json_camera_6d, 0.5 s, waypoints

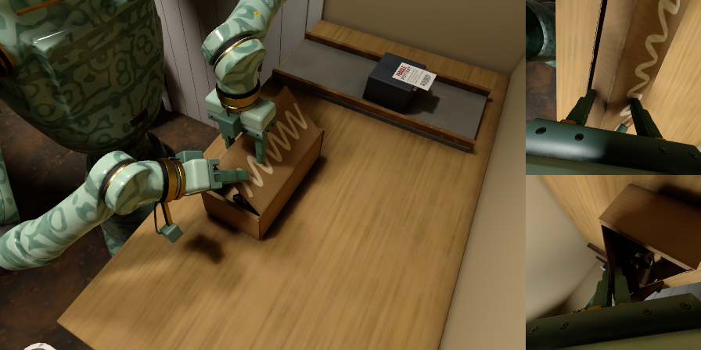R -43 3 654, 78 -4 63, -62 16 77, 6. L -33 -48 681, 4 61 79, 86 38 -34, 58. Base. Camera 669, 0 -59 -81
{"right": {"position": [-0.043, 0.003, 0.654], "rotation": [0.130, 0.987, -0.099, -0.617, 0.159, 0.771], "gripper": 0.006}, "left": {"position": [-0.033, -0.048, 0.681], "rotation": [0.512, -0.694, 0.506, 0.858, 0.384, -0.341], "gripper": 0.058}, "base": [0.000, 0.000, 0.000]}

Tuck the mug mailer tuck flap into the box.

{"right": {"position": [-0.044, 0.001, 0.652], "rotation": [0.142, 0.986, -0.093, -0.612, 0.161, 0.775], "gripper": 0.026}, "left": {"position": [-0.028, -0.043, 0.685], "rotation": [0.528, -0.683, 0.504, 0.848, 0.393, -0.356], "gripper": 0.057}, "base": [0.000, 0.000, 0.000]}
